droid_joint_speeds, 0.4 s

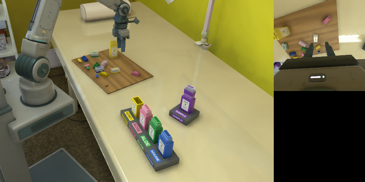R joints -17 27 -26 101 13 55 4, 560 -22 177, 0 0 -100, -31 -95 0, 40. Torso joints 514. Base. Camera -377 -1025 886, 59 55 -59, 70 -71 4

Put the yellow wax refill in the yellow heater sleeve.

[-0.22, 0.31, 0.11, -0.47, 0.03, 0.16, 0.37, 0.64, 0.000, 0.000, 0.000, 0.000]
